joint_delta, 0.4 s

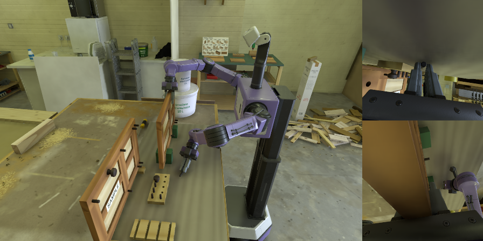R joints 112 19 83 72 95 95 114, 554 12 284, 0 38 -93, -100 0 0, 28. L joints 100 45 48 121 0 134 -78, 436 334 32, 28 77 -57, -94 34 1, 11. Torso joints 785. Base. Camera 358 1207 866, 9 -86 -51, -99 -10 0

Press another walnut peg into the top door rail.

R486502500501501487500490 L516503502504509504487490 B500500500
